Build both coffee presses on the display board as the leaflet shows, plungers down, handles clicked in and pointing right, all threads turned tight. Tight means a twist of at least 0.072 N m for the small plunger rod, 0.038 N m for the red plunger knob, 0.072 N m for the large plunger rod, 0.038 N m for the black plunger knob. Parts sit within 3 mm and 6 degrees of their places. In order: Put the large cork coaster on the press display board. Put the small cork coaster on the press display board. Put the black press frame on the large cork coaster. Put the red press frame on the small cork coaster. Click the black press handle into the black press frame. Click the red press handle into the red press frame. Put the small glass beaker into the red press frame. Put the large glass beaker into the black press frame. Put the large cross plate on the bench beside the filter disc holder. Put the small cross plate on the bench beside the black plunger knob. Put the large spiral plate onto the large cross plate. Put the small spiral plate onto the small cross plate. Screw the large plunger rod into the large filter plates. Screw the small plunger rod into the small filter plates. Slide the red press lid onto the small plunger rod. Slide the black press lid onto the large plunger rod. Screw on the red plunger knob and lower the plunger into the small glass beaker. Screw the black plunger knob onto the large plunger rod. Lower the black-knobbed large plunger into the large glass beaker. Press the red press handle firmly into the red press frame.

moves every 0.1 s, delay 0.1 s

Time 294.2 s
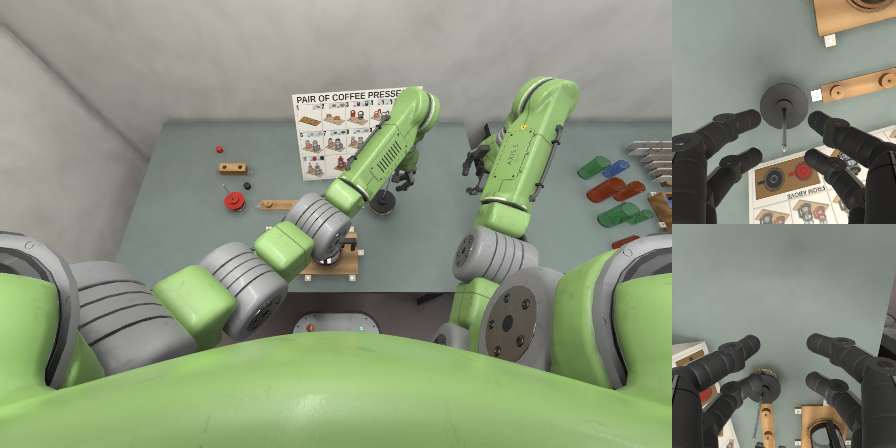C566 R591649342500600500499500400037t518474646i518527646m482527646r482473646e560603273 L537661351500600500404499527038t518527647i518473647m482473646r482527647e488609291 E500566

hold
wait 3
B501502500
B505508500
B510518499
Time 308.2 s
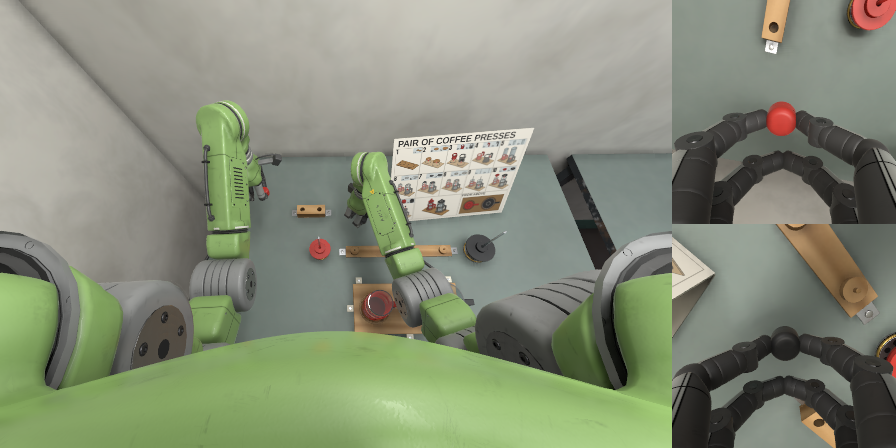C566 R520691338499600500439499421017t519485645i518518646m482504641r482495640e540633264 L444660341499600500521500402017t518514646i518481647m482495642r482504642e446622268 E500566

R541486501500476499500 L540509489500495499500
R539487501500478499500 L538508484501495500500
R539488500500479499500 L533507478500496500500
R539488500500479499500 L527506474500496499500
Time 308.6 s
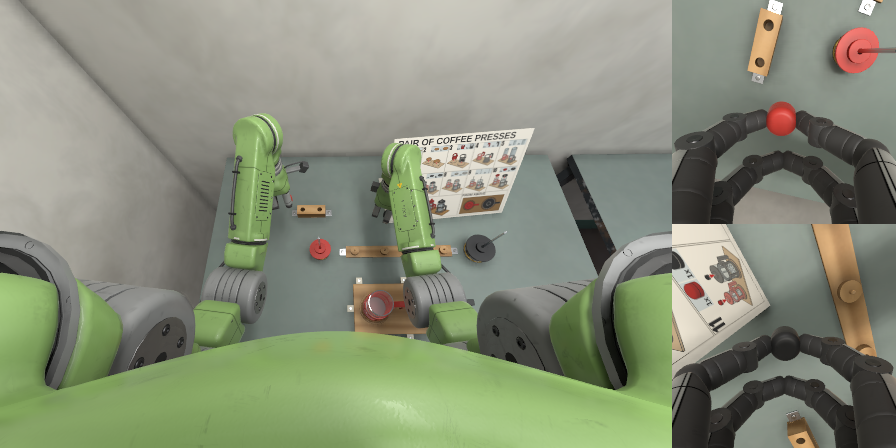C566 R537685338499600500468500405017t519485645i518518646m482504641r482495640e544631262 L461663336499600500528501404017t518514646i518481647m482495642r482504642e451626264 E500566

R539487499500480499500 L522505473500497499500
R541487498500479500500 L519505472500497500500
R548485493500476500500 L520506467500497500500
R556483489500472499500 L522507462500496499500
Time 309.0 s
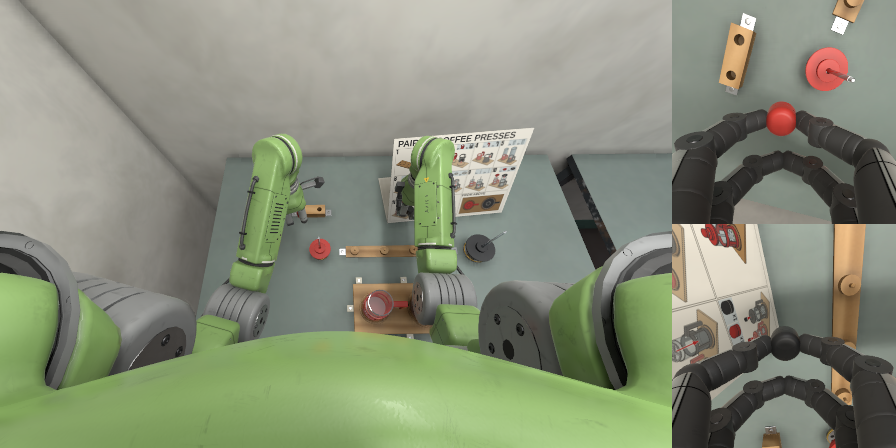C566 R553680338499600500498500400017t519485645i518518646m482504641r482495640e547628262 L470666325499600500533501405017t518514646i518481647m482495642r482504642e451629256 E500566

R561481486500470499500 L521507463499496499500
R561482484500469499500 L517506468499496500500
R560482484500469499500 L510504480
R557482483500470499500 Lt500467481
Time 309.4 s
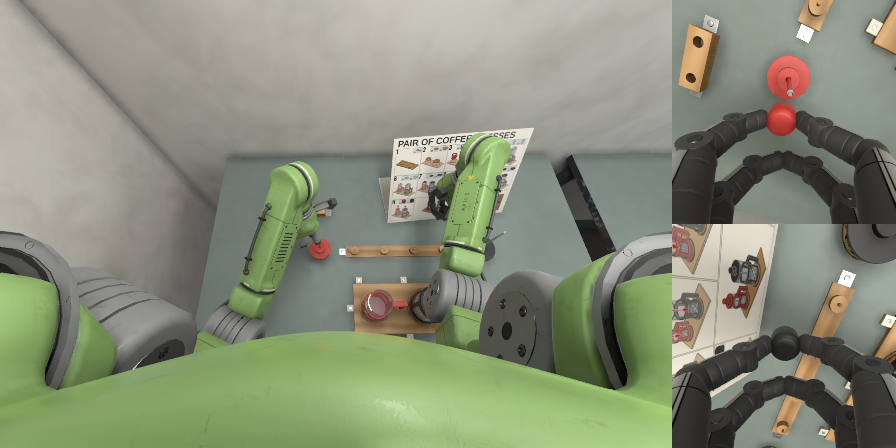C566 R578673333499600500539500408017t519485645i518518646m482504641r482495640e552623261 L477668311499600500538501407017t518514646i518481647m482495642r482504642e449633246 E500566

R546485484500475499500
R535488485500480499500
R531488481500480499500
R533486476500478499500
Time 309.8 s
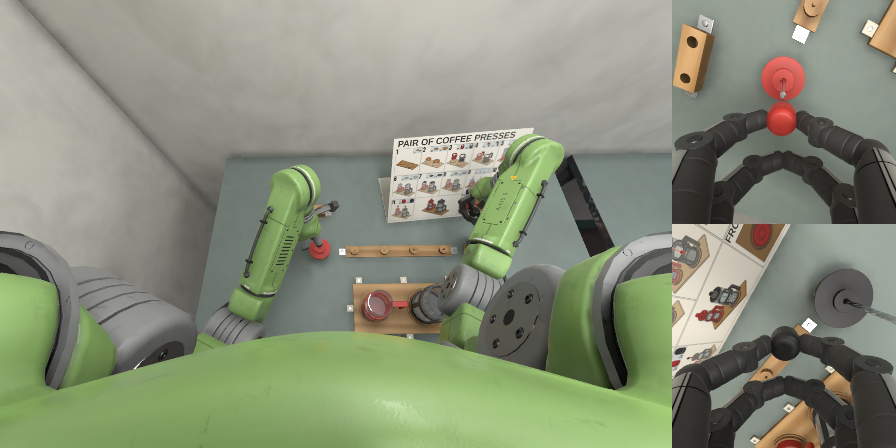C566 R596667326499600500567500426017t519485645i518518646m482504641r482495640e557618261 L478669310499600500538500407017t518514646i518481647m482495642r482504642e448633244 E500566

R529488476500479499500
R525489479500482500500
R523490478499482500500
R523490476499481499500
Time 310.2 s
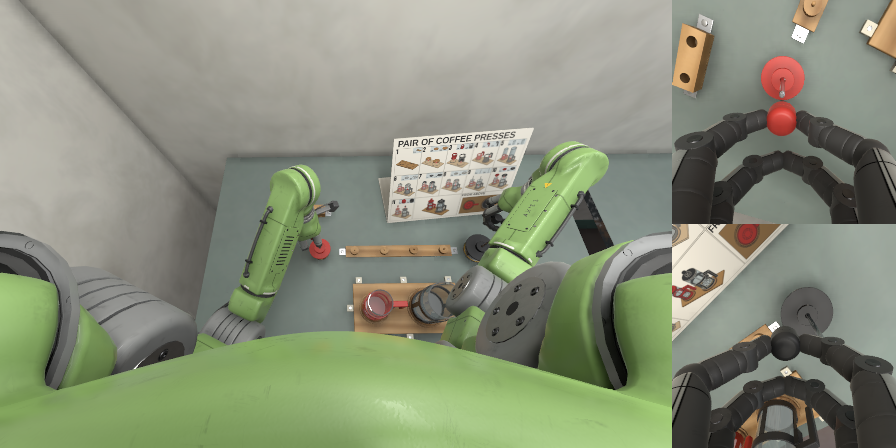C566 R608663317499600500585501448017t519485645i518518646m482504641r482495640e560614259 L478669310499600500538500407017t518514646i518481647m482495642r482504642e448633245 E500566

R515492475500482499500
R506495476500486500500e495501489 L499499499
R500497484500492500500e496504493
R499498493
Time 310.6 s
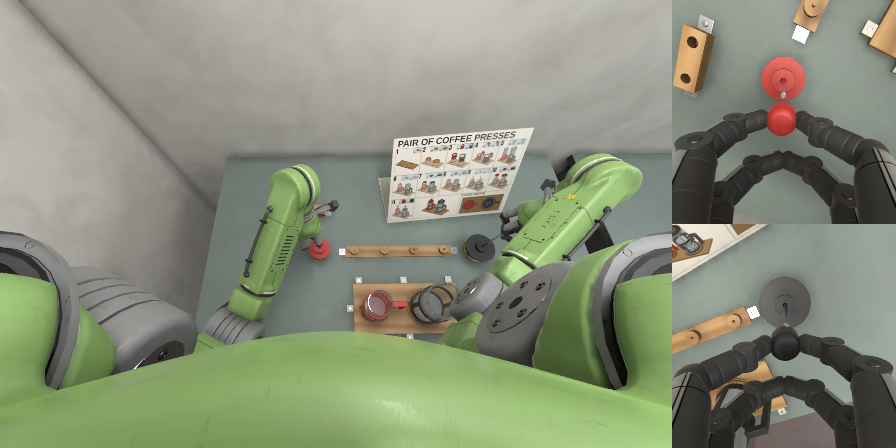C566 R614660307500600500595500468017t519485645i518518646m482504641r482495640e559611255 L478668310499600500538500407017t518514646i518481647m482495642r482504642e448633245 E500566

hold
hold
hold
hold
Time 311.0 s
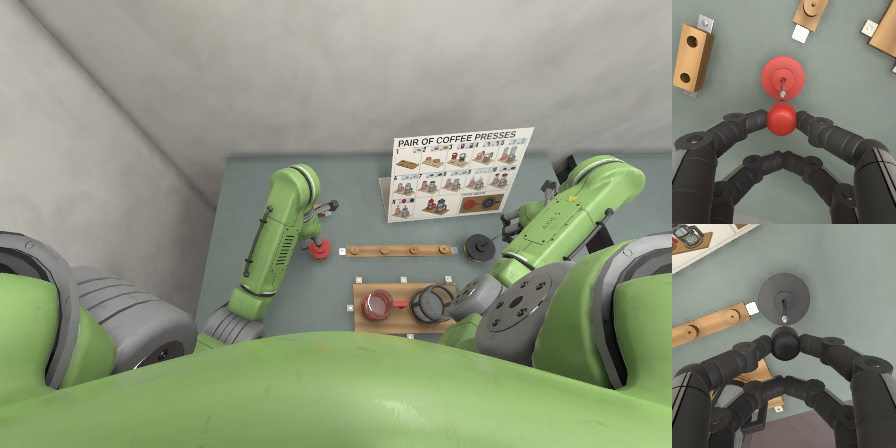C566 R614660307500600500595500469017t519485645i518518646m482504641r482495640e559612254 L478668310499600500538500407017t518514646i518481647m482495642r482504642e448633245 E500566

R498499498
hold
R498499498 L498500499
hold
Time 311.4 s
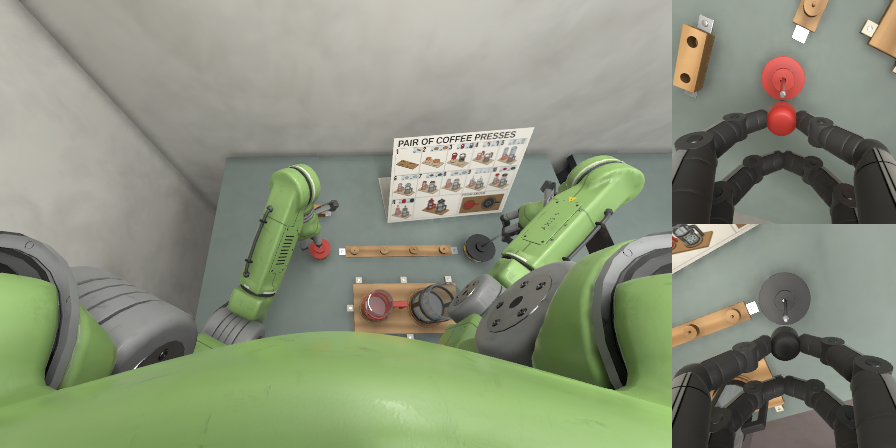C566 R613660307500600500595500469017t519485645i518518646m482504641r482495640e559612254 L478668310499600500538500407017t518514646i518481647m482495642r482504642e448633245 E500566

hold
hold
R502507505 L506507501500500499500
R504513510 L511513502
R503511508 L509510502
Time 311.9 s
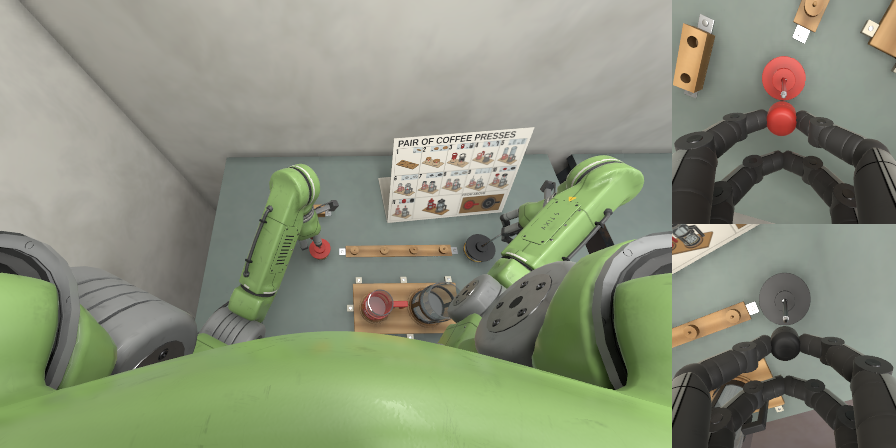C566 R614661308500600500595500469017t519485645i518518646m482504641r482495640e559612255 L478669311500600500538500407017t518514646i518481647m482495642r482504642e449633245 E500566

Rt500537476i500446455m500462468r500538469 L503503501
hold
hold
hold
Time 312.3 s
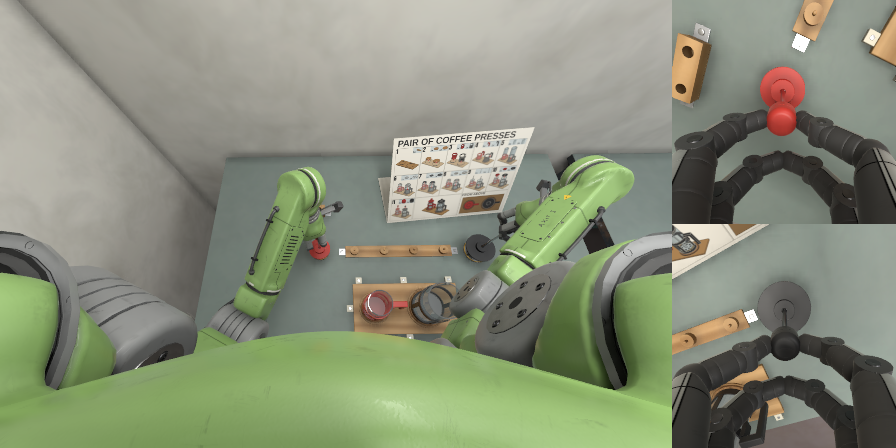C566 R614664309500600500595500469017t519485645i518518646m482504641r482495640e560613256 L480672311500600500538500407017t518514646i518481647m482495642r482504642e449635246 E500566

hold
hold
L499500500
L499500499
